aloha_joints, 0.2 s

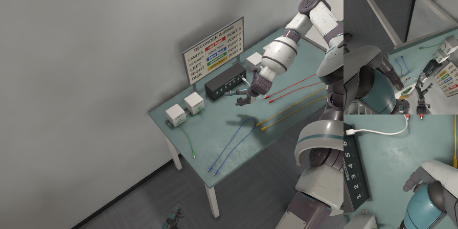R joints 85 65 -115 129 25 -63 -110, 539 -277 145, 89 16 -43, -38 -27 -89, 74, tips 22 -7 153, 21 121 154, 8 55 93. L joints 34 66 -46 71 152 -86 63, 538 433 215, -4 -91 41, -3 41 91, 11, tips 21 -36 153, 23 -80 155, 9 -54 93. Torso joints 553. Base. Camera 108 778 1560, 40 -47 -79, -88 -44 -19
[0.598, 1.155, -0.807, 1.240, 2.652, -1.509, 1.092, 0.09, 0.021, -0.036, 0.153, 0.023, -0.080, 0.155, 0.009, -0.054, 0.093, 1.477, 1.129, -2.004, 2.260, 0.442, -1.099, -1.917, 0.62, 0.022, -0.007, 0.153, 0.021, 0.121, 0.154, 0.008, 0.055, 0.093, 0.553, 0.000, 0.000, 0.000]

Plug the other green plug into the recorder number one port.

[0.599, 1.154, -0.807, 1.239, 2.652, -1.510, 1.092, 0.09, 0.021, -0.036, 0.153, 0.023, -0.080, 0.155, 0.009, -0.054, 0.092, 1.466, 1.104, -1.978, 2.249, 0.481, -1.116, -1.849, 0.50, 0.022, 0.004, 0.153, 0.021, 0.110, 0.154, 0.008, 0.054, 0.093, 0.553, 0.000, 0.000, 0.000]
